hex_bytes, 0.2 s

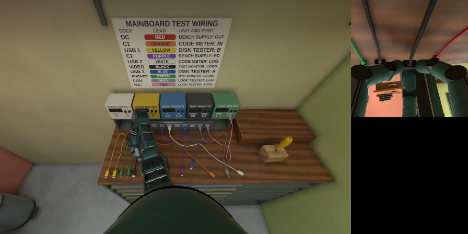R -177 717 304, 23 76 -60, 87 -44 -22, 11, tips 0 -18 152, 16 9 152, -5 3 146. Base. Head 0 50. Camera 762, 0 77 64, 100 0 0

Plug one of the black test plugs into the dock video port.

9478926A0678AE8797FFF8007F480681080B80C7ED80D80E800800800800800
